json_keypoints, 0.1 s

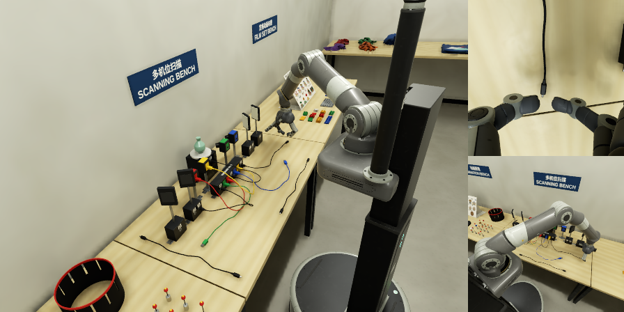R 644 -377 64, 3 -9 -100, 100 3 3, 17, tips 0 -21 158, 30 125 157, 0 19 160, -30 124 157. Base. Camera -272 1027 956, 60 -60 -52, -74 -67 -8
{"arm": {"points": [640.6, -366.7, 183.4, 626.0, -377.4, 63.4, 662.5, -376.5, 64.4], "thumb": [0.0, -21.2, 158.0], "index": [30.3, 124.8, 157.0], "middle": [0.0, 18.6, 160.3], "ring": [-30.3, 124.5, 156.8]}, "base": [0.0, 0.0, 0.000]}

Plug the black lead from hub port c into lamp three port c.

{"arm": {"points": [640.1, -365.6, 178.8, 625.6, -376.3, 58.8, 662.0, -375.6, 59.8], "thumb": [0.0, -21.4, 158.1], "index": [30.3, 124.8, 157.1], "middle": [0.0, 18.7, 160.3], "ring": [-30.3, 124.5, 157.4]}}
